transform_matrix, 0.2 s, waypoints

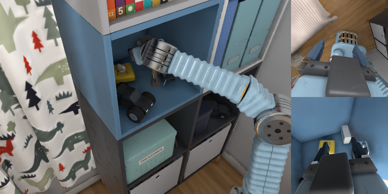R 468 -531 526, 35 -81 -47, -86 -48 18, 74. L 425 203 435, 0 0 -100, 0 -100 0, 94. Camera 342 143 979, 12 -70 -70, -98 -17 0
right matrix: 0.373 -0.859 0.349 0.468 -0.338 -0.477 -0.811 -0.531 0.864 0.185 -0.469 0.526; gripper: 0.074
left matrix: 1.000 0.000 -0.002 0.425 0.000 -1.000 0.000 0.203 -0.002 0.000 -1.000 0.435; gripper: 0.094

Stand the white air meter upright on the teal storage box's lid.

right matrix: 0.378 -0.855 0.356 0.480 -0.308 -0.478 -0.822 -0.534 0.873 0.201 -0.444 0.517
left matrix: 1.000 0.000 -0.001 0.425 0.000 -1.000 0.000 0.202 -0.001 0.000 -1.000 0.436
